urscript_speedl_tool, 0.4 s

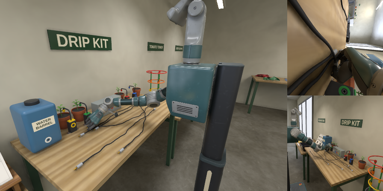R -371 511 811, -72 70 -2, 4 0 -100, 1, tips 17 35 105, 18 59 108, 7 43 64, -9 41 57, -21 41 52. Base. Camera 513, 0 31 95, 100 -2 0

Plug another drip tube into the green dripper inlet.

speedl(in_tool([-0.040, -0.001, -0.038, 0.13, -0.06, 0.11]), a=5)
rq_move(254)
set_thumb([0.000, 0.000, 0.000])
set_index([0.000, 0.000, 0.000])
set_middle([0.000, 0.004, -0.003])
set_ring([-0.001, 0.006, -0.004])
set_little([0.000, 0.000, 0.000])
set_base([0.000, 0.000, 0.000])
